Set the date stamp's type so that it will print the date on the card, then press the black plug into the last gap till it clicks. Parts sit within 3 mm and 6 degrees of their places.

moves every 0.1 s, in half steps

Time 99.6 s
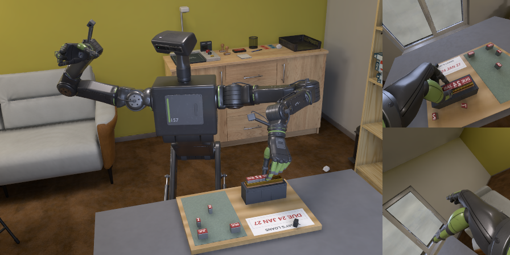C525 R398573571549501413415478452096t515488623i521606624m504606625r487607622l472604602e353628662 L554678527468594494478499598007t515470624i516440625m506455563r490457556l478458551e611636615

L498496498t500503500i500497500m500501500r500501500
L500494500t500505500i499495500
L500488500t500505500i499493500m500499504r500501504l501502502
L500484500t500502500m500501504l501503503
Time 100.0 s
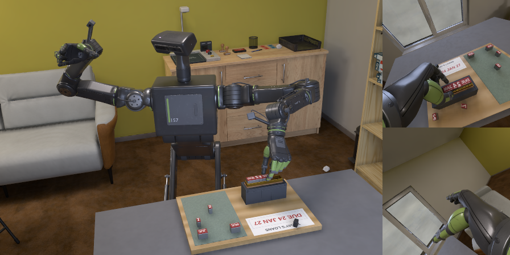C525 R398573571549501413415478452096t515488623i521606624m504606625r487607622l472604602e353628662 L554677527468594494478499598015t514475624i515434625m507456565r490459558l478460552e611636615

L500480500t501500500m500501508r500501507l500501504
L500482500m500500505l500501504
L500490500m500499504r500500504
Lm500500502
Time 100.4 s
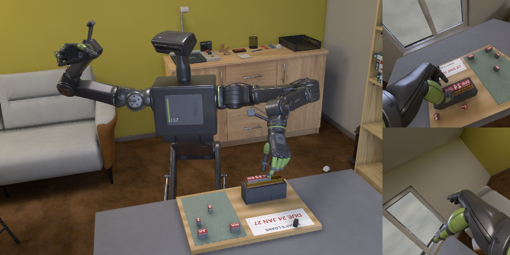C525 R398573571549501413415478452096t515488623i521606624m504606625r487607622l472604602e353628662 L554674527468594493478499598015t515474624i515432625m507457572r490459565l479461557e611635615

Lm500500502r500500502l501500502
Lm500500502
L502498502t500499500i500501500m500500502l500500502
L510494508t500495499i500505499m500500501r500500499
L521492515t500499500i500501500m499500501r499500500
L541496528500500498500t500496499i500504499m499500500
